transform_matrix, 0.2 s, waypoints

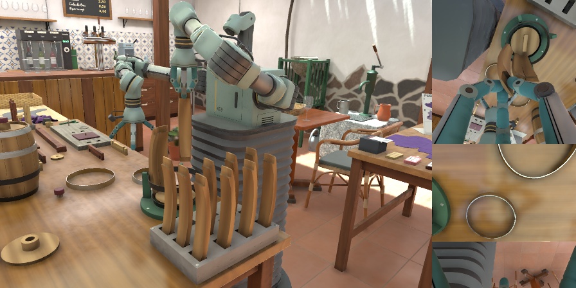R 391 -232 149, -1 0 -100, -50 -87 0, 142, tips 0 -108 127, 96 55 129, -95 55 129. L 331 24 380, -7 -9 -99, 58 81 -11, 4, tips 0 14 147, 6 -6 144, -4 -5 144. Base. Camera 966 925 545, -63 -72 -30, -76 65 3
right matrix: 0.866 -0.501 -0.006 0.391 -0.501 -0.866 0.001 -0.232 -0.006 0.002 -1.000 0.149; gripper: 0.142; thumb: 0.000 -0.108 0.127; index: 0.096 0.055 0.129; middle: -0.095 0.055 0.129
left matrix: -0.815 0.576 -0.065 0.331 0.580 0.810 -0.089 0.024 0.001 -0.110 -0.994 0.380; gripper: 0.004; thumb: 0.000 0.014 0.147; index: 0.006 -0.006 0.144; middle: -0.004 -0.005 0.144
base: 0.000 0.000 0.000

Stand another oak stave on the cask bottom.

right matrix: 0.866 -0.501 0.004 0.391 -0.501 -0.865 0.005 -0.232 0.001 -0.006 -1.000 0.149; gripper: 0.141; thumb: 0.000 -0.109 0.127; middle: -0.096 0.055 0.128
left matrix: -0.869 0.492 -0.057 0.334 0.495 0.864 -0.094 0.004 0.003 -0.110 -0.994 0.380; gripper: 0.012; thumb: 0.000 -0.009 0.134; index: -0.014 0.008 0.128; middle: 0.016 0.009 0.128
base: 0.000 0.000 0.001
